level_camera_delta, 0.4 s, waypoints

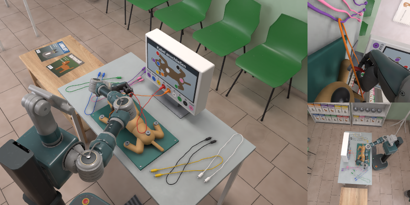R -124 1141 1082, 76 45 -48, 55 -4 83, 1, tips 16 35 106, 18 57 108, 6 45 63, -11 43 56, -22 42 51. Base. Camera 1209, 0 74 67, 100 0 0

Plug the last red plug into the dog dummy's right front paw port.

R500509498501500500499t505526482i506476482m500499500r500500500l500500500 B500501500
